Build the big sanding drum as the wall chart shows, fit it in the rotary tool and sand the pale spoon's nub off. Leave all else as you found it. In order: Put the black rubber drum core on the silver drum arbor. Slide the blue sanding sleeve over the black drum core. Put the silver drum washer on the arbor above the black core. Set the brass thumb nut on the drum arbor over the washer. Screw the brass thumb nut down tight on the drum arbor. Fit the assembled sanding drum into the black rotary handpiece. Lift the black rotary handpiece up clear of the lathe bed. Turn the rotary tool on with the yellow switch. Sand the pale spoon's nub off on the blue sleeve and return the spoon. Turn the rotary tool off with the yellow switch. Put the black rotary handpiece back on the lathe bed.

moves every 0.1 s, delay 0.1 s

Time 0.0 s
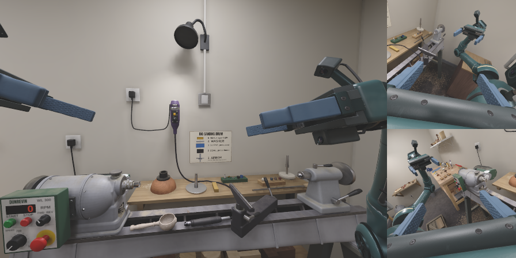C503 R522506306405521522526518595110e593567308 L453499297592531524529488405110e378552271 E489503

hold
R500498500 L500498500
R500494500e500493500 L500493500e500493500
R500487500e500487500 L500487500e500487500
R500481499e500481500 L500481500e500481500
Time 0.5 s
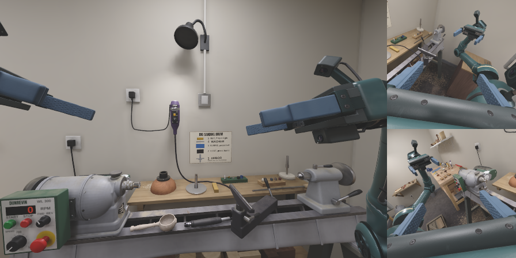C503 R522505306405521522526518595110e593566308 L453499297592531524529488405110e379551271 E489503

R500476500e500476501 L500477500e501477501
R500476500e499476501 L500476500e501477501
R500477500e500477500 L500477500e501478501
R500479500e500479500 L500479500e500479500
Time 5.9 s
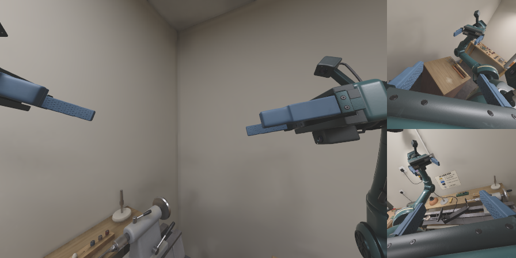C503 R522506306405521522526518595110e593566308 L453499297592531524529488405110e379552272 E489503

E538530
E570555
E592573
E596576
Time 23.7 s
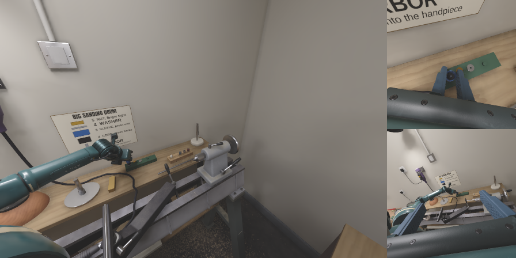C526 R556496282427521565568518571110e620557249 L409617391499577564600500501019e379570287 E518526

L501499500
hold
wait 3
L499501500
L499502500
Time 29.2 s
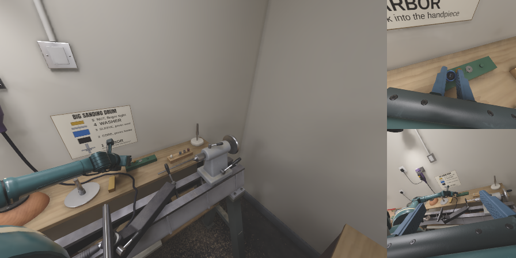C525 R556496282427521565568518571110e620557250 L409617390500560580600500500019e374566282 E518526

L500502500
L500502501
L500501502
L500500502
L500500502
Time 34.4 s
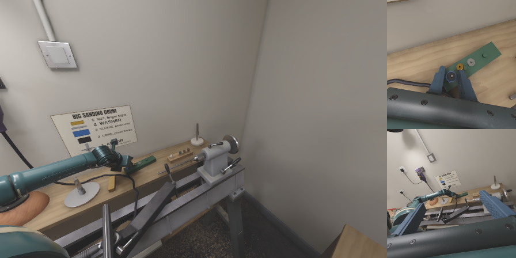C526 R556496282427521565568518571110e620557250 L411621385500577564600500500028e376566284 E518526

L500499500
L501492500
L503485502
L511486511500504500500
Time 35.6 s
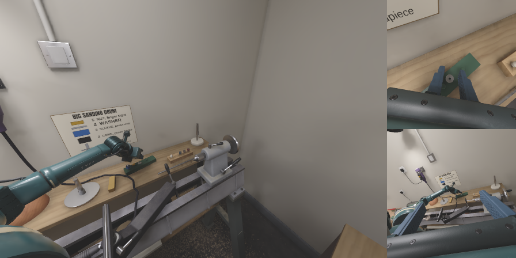C526 R556496282427521565568518571110e620557250 L422617396508577563599500487028e384575293 E518526

L501506499501504500500
L502512499501508500500
L501515499500507500500
L501513499
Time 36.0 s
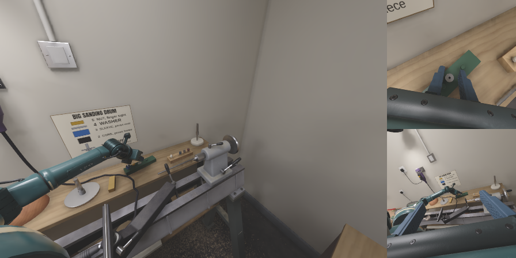C525 R556496282427521565568518571110e620557250 L422622395514576563598500479028e384575292 E518526

L501510499
L501506500
L500503500
hold
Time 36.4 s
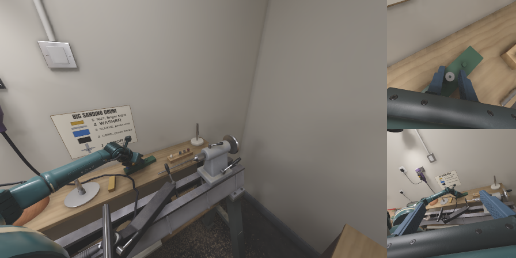C525 R556496282427521565568518571110e620557250 L422624395514576563598500479028e384576292 E518526

L500501500500500500472
hold
L499501500
hold
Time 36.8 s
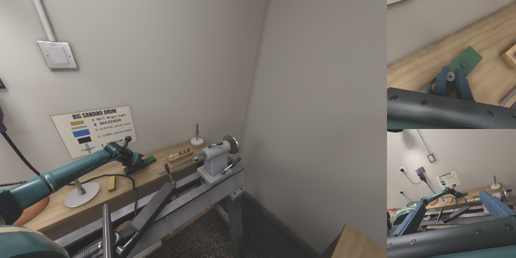C525 R556496282427521565568518571110e620557250 L422624395514576563598500479017e384576292 E518526

hold
hold
L500491500
L499481499
L496475495500498500500
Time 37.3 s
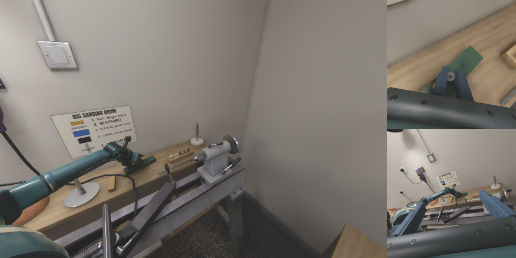C526 R556496282427521565568518571110e620557249 L422622395514576563598500479017e383575292 E518526

L492477488500495500500
L487485480500492500500
L483495473500490500500
L482500471500489500500
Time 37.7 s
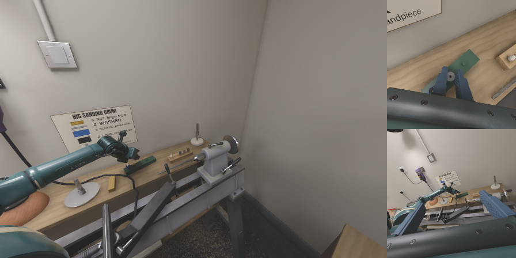C525 R556496282427521565568518571110e620557250 L418614389508576564599500487017e377567286 E518526

L484500474500490500500
L489502482500493500500
L494505490500496499500
hold
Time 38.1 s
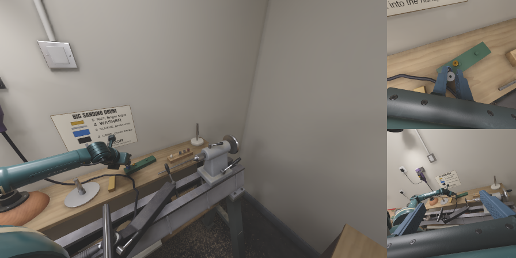C525 R556496282427521565568518571110e620557250 L412615379500576565600500500017e373558281 E518526

hold
L500500500
hold
L499500501
L499501507
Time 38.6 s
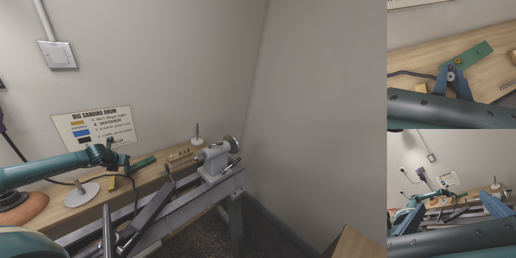C525 R556496282427521565568518571110e620557250 L411615379500576565600500500017e373558281 E518526

L499502514
L499503514
L499503510500500501500
L499504504
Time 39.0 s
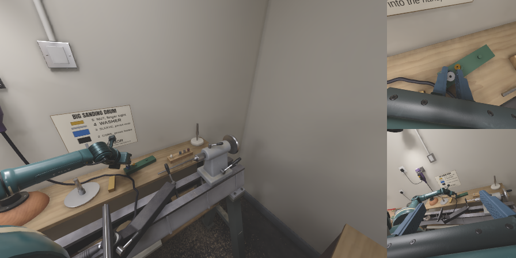C526 R556496282427521565568518571110e620557249 L411616384500576565600500500017e375563283 E518526

L499504501
L500504500
L500504500
L500503500
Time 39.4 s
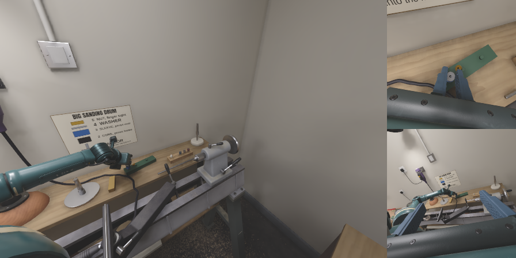C525 R556496282427521565568518571110e620557250 L411618384499576565600500501017e375564284 E518526

hold
hold
hold
L500500500500500500510
hold
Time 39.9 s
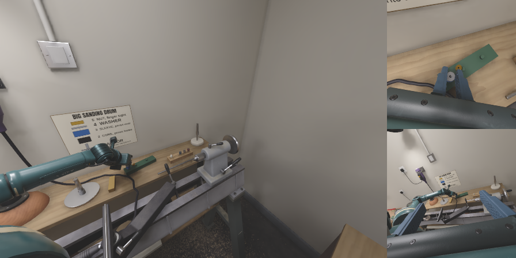C525 R556496282427521565568518571110e620557250 L411618384499576565600500501017e375565284 E518526

hold
hold
L500495500499498499495
L500488501499496498500
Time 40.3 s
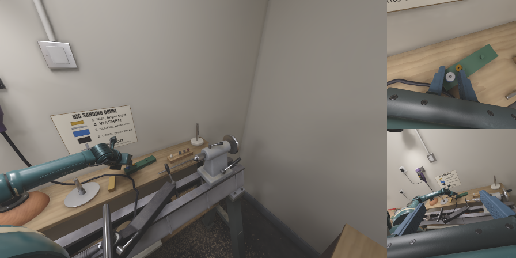C525 R556496282427521565568518571110e620557250 L411617384499577564600499503022e375565284 E518526

L501486502497490496500
L501493502494482494500
L501500503492477492500
L501502504492475491500
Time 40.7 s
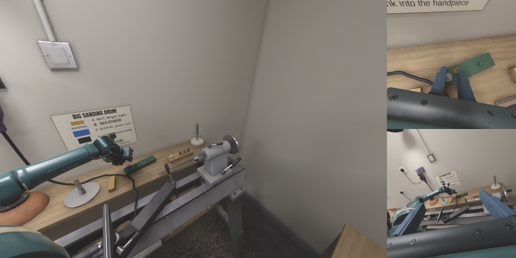C525 R556496282427521565568518571110e620557250 L411614385492582557597492525022e379570288 E518526

L502501503492474491500
L502501502492475491500
L502501502492475491500
L503501502492475491500
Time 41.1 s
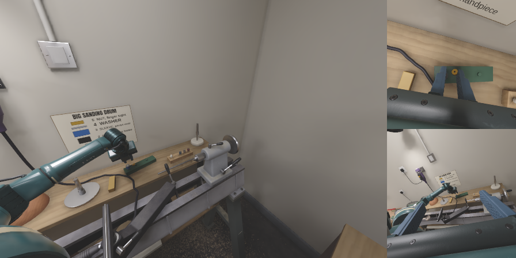C525 R556496282427521565568518571110e620557250 L412615386485590541579485560022e387576297 E518526

L503501502492475492500
L503501502492475492500
L504501502492475491500
L504500503492475491500
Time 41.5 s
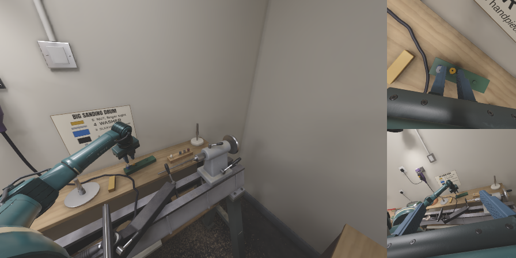C525 R556496282427521565568518571110e620557250 L414615387486597522544487589022e397578305 E518526

L504500503492475491500
L504500502492475491500
L504501502492476492500
L504500503493477492500
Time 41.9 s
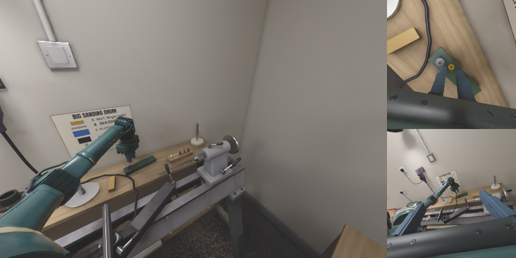C525 R556496282427521565568518571110e620557250 L415616388493600507512494599022e406577312 E518526

L504502502494482494500
L503505501496489496500
L501506501498495498500
hold
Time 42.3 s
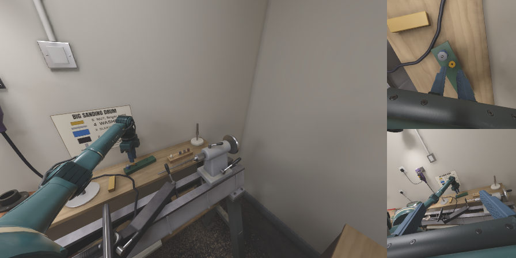C525 R556496282427521565568518571110e620557250 L417617389500600499493501600022e411575315 E518526

hold
hold
L501506499501502500500
L501513499501504500500
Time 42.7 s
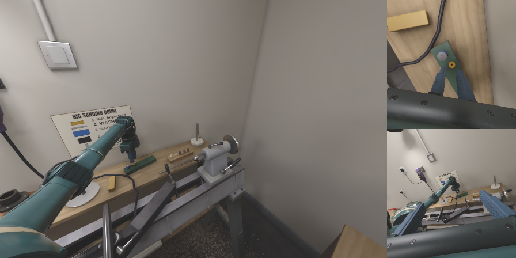C525 R556496282427521565568518571110e620557250 L417618389500600500494500600022e410576315 E518526

L500515500501503500500
L500513500
L500510500
L500506500
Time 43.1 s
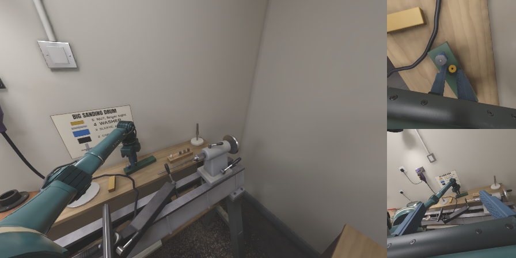C525 R556496282427521565568518571110e620557250 L417624389500600501497499600022e410578314 E518526

L500503500
hold
hold
L500500500500501500490
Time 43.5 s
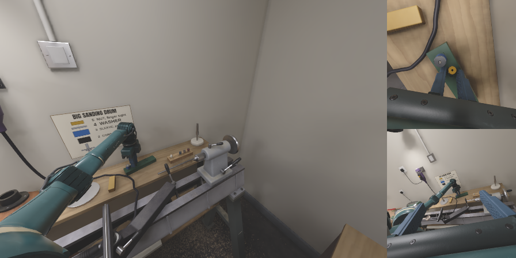C525 R556496282427521565568518571110e620557250 L417625389500600501497499600022e410578314 E518526

hold
L500499500500500500500
hold
hold
L500500500
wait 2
L500488500
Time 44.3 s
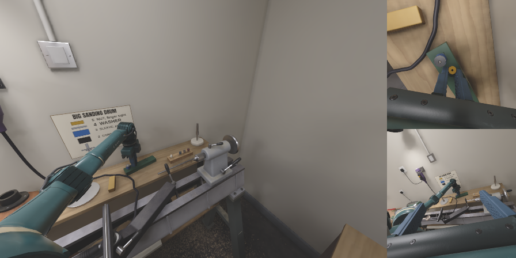C525 R556496282427521565568518571110e620557250 L417624389500600501497499600015e410578314 E518526

L500478500500501501500
L500477497501504505500
L500485494502508511500
L499493492503511515500
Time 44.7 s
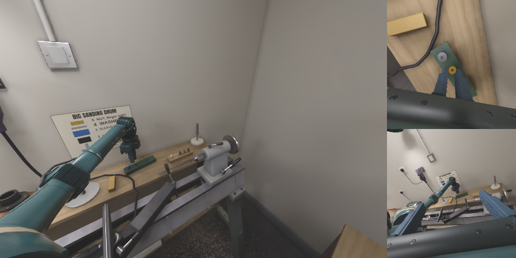C525 R556496282427521565568518571110e620557250 L417616387492600503504497600015e408576313 E518526

L498498492503512516500e486499492
L499500492503512516500e486498492
L499500492503512516500e487497492
L499501492503512516500e488495493
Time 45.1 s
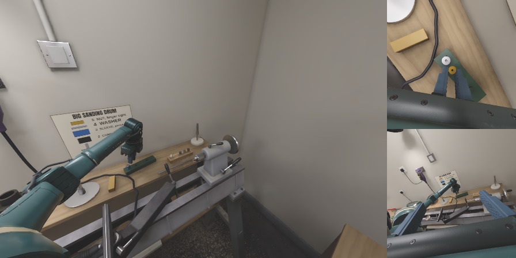C525 R556496282427521565568518571110e620557250 L416616384469594512522495597015e402576310 E518526

L499500493503512516500
L500500493503512515500
L500500493503512515500e491494496
L500502495502509511500e493493498
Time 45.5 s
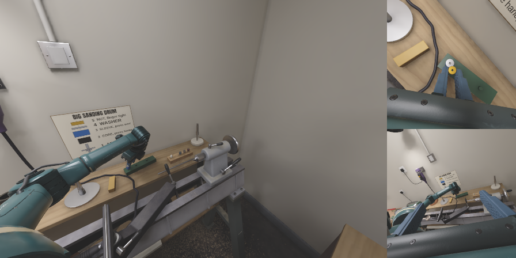C525 R556496282427521565568518571110e620557249 L416616381451584523540498591015e398574308 E518526

L500503497501505506500
L500503499
hold
hold
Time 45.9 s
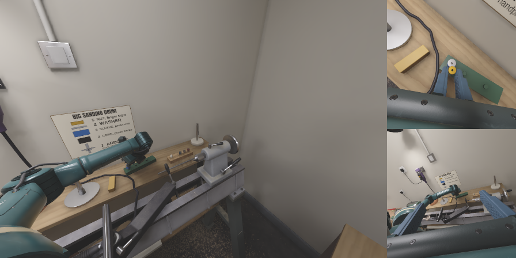C525 R556496282427521565568518571110e620557250 L416617380448581527545499590015e397574307 E518526

hold
L495502502
L490503504
L489504504
L492504503
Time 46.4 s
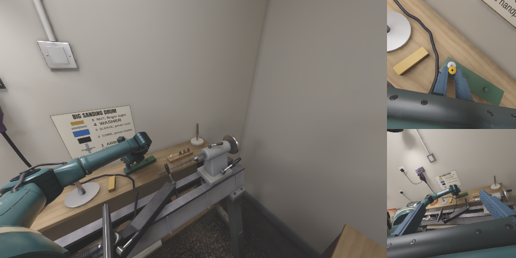C525 R556496282427521565568518571110e620557250 L413618381448581526544499590015e396573307 E518526

L496504502500500501500
L499504501
L501504500
L500503500
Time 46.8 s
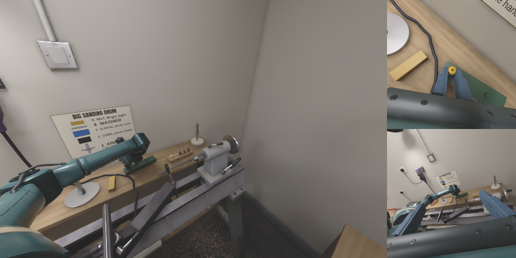C525 R556496282427521565568518571110e620557250 L412620382447581526544500590015e396574307 E518526

hold
hold
hold
L500501500500500500510
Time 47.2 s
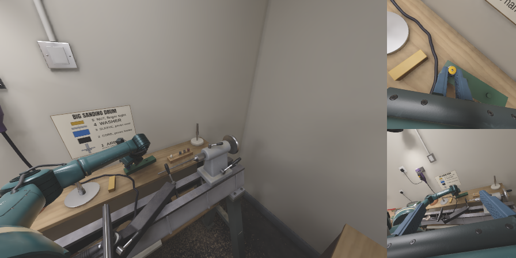C525 R556496282427521565568518571110e620557250 L412620382447581526544500590015e396574307 E518526

L500501500500500500507
hold
hold
L500495500500499499500
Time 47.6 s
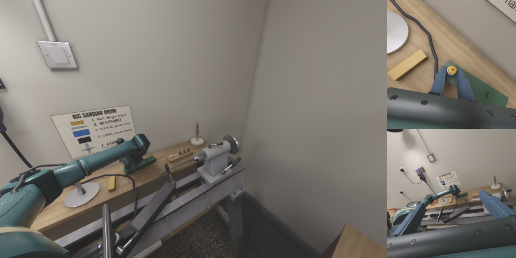C525 R556496282427521565568518571110e620557250 L412620382447581526544500590022e397574307 E518526

L500488500501497498500
L499487500502491496500
L498493499502483492500
L498498499503477489500
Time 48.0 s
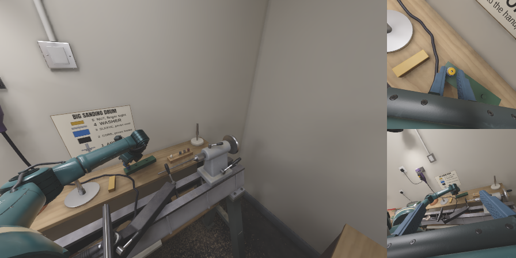C525 R556496282427521565568518571110e620557250 L411616382450584521531495595022e397573308 E518526

L499500499503475488500
L500500499504474488500
L499499499504474488500
L499499500504474488500
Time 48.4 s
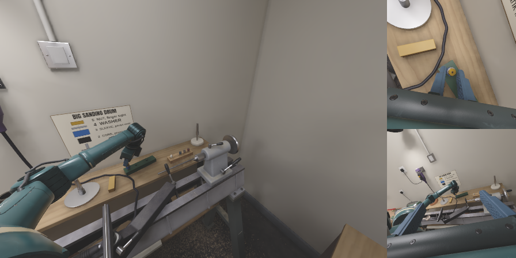C525 R556496282427521565568518571110e620557250 L411616381460591508492488599022e400574310 E518526

L499499500503474488500
L500499500503474488500
L500499500504474488500
L500499501504475489500
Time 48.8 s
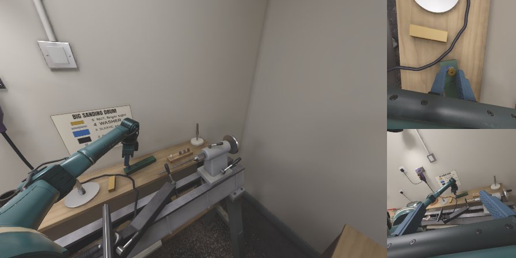C526 R556496282427521565568518571110e620557250 L411615381477597500452489587022e402574311 E518526

L500499501504475489500
L500499501504475488500
L500499501503476489500
L500500502502481491500
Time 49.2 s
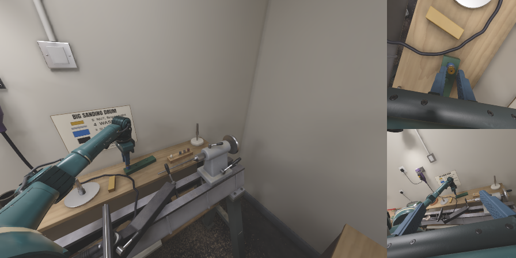C525 R556496282427521565568518571110e620557250 L411615382494600499423496563022e401575310 E518526

L500504501502488494500
L500504500501494497500
L500502500
hold
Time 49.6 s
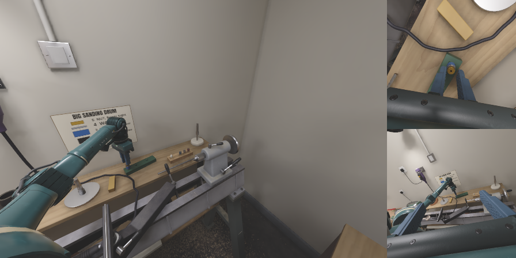C525 R556496282427521565568518571110e620557250 L411616382500600500416500554022e401576309 E518526

hold
hold
L501503501
L501506501
L500507501
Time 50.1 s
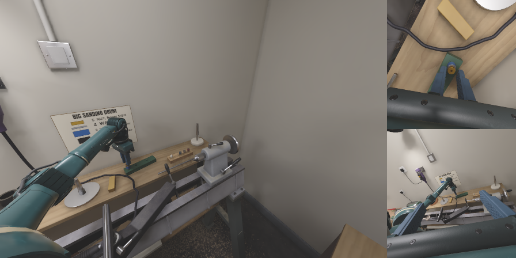C525 R556496282427521565568518571110e620557250 L411617382500600500416500554022e401576309 E518526

L500506500
L500504500
hold
hold
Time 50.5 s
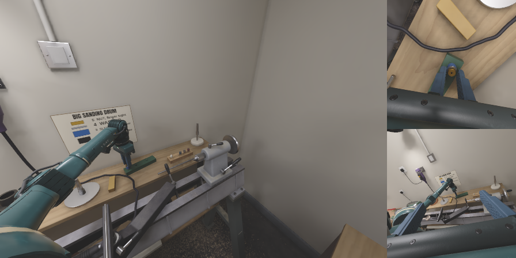C525 R556496282427521565568518571110e620557250 L411619382500600500416500554022e401577309 E518526

L500499500501500500490
hold
hold
hold
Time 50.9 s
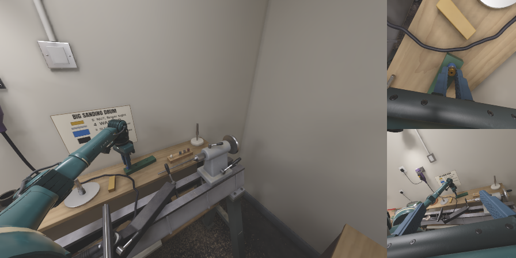C525 R556496282427521565568518571110e620557250 L411619382500600501416500554015e401577309 E518526

L500500500500504500500
L500501500499523500496
L500501500499543500500
L499501500499552500500
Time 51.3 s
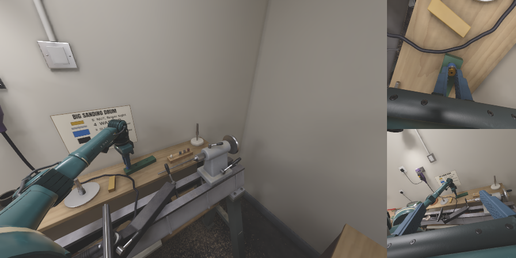C525 R556496282427521565568518571110e620557250 L411619382500600500446500584015e400576309 E518526

L499501500499554500500
L499501500499554500500
L500501500499554500500
L500501501499555500500
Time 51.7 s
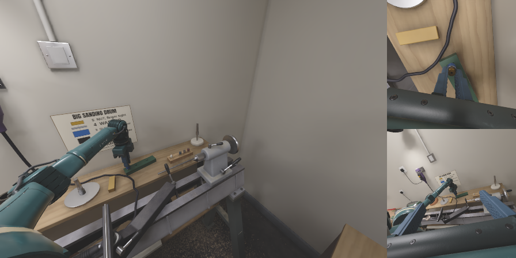C525 R556496282427521565568518571110e620557250 L411619382500600500512500599015e399573309 E518526

L500501501499555500500
L500501500500554499500
L500501500500554499500
L500501500499555500500
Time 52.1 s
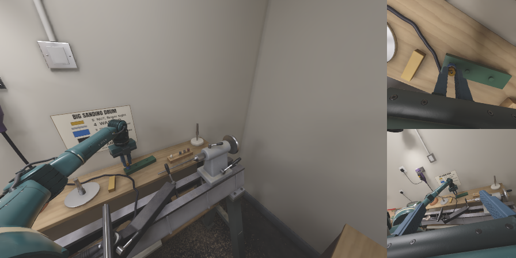C525 R556496282427521565568518571110e620557250 L411619382500600501580500560015e398572309 E518526

L500501501499555500500
L500501501499554500500
L499501501499554500500
L499501500499554500500
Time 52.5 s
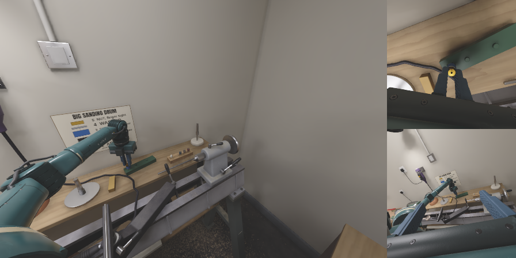C525 R556496282427521565568518571110e620557250 L411619382500600500599500483015e397570309 E518526

L499501500499554500500
L499501500499555500500
L500501500499555500500
L500501500499554500500
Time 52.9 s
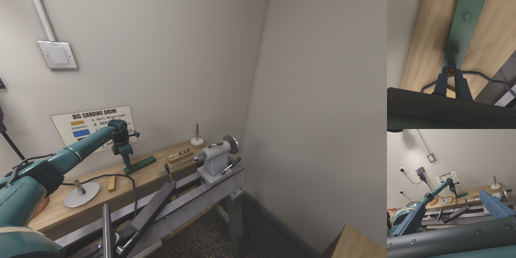C525 R556496282427521565568518571110e620557250 L411619382500600500556500417015e397568309 E518526

L500501500499554500500
L500501500499555499500
L500501500499555499500
L500501500499554500500
